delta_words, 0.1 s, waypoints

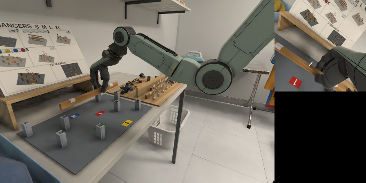R -163 238 660, -1 100 0, -84 -1 54, 6, tips 20 43 148, 31 68 150, 9 69 150, -14 52 67. Base. Camera 346, 1 36 93, 100 -2 0

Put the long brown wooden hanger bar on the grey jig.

R right 1 down 20 tipleft 1 close 6t504523491i497487495m499489495r500499501
